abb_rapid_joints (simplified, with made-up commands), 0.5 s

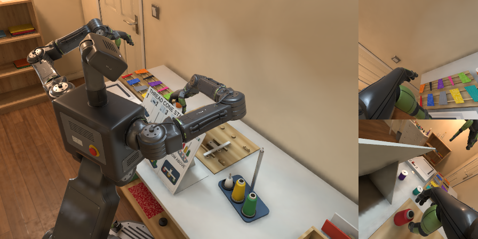R joints 100 30 -108 91 121 -45 -38, 479 -16 137, 0 0 -100, 6 100 0, 52, tips 15 13 125, 24 80 125, 6 80 126, -10 40 66, -21 39 60. L joints 100 73 -76 104 71 -67 33, 543 372 329, 26 0 -96, -96 0 -26, 96, tips 15 12 123, 21 -106 124, 4 -106 125, -13 -107 122, -28 -104 102. Torso joints 447. Base. Camera -518 -681 1008, 66 43 -61, 56 -83 2
T_ROB_R: MoveAbsJ [99.6,29.6,-107.8,91.4,120.7,-45.2,-38.3], v10, fine, tool0;
T_ROB_R: g_MoveTo 52.1;
T_ROB_R: Set_thumb [15.3,13.1,124.7];
T_ROB_R: Set_index [23.5,80.2,125.4];
T_ROB_R: Set_middle [6.4,80.1,125.6];
T_ROB_R: Set_ring [-9.8,40.4,66.0];
T_ROB_R: Set_little [-21.0,38.9,59.5];
T_ROB_L: MoveAbsJ [99.6,72.7,-75.6,103.6,71.1,-67.0,32.9], v10, fine, tool0;
T_ROB_L: g_MoveTo 96.0;
T_ROB_L: Set_thumb [15.1,12.0,123.1];
T_ROB_L: Set_index [21.1,-105.7,124.2];
T_ROB_L: Set_middle [4.0,-106.2,125.3];
T_ROB_L: Set_ring [-12.5,-106.9,121.5];
T_ROB_L: Set_little [-28.1,-104.4,102.2];
Set_torso [446.8];
Set_base [0.0,0.0,0.0];

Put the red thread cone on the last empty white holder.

T_ROB_R: MoveAbsJ [99.2,29.4,-110.4,91.6,121.4,-42.5,-39.6], v40, fine, tool0;
T_ROB_R: g_MoveTo 51.9;
T_ROB_R: Set_thumb [15.4,12.8,124.7];
T_ROB_R: Set_index [23.5,79.9,125.4];
T_ROB_R: Set_middle [6.4,80.2,125.6];
T_ROB_R: Set_little [-21.6,39.0,59.0];
T_ROB_L: MoveAbsJ [99.9,72.5,-75.5,103.3,71.4,-67.4,32.7], v10, fine, tool0;
Set_torso [443.9];
Set_base [0.1,0.1,0.0];
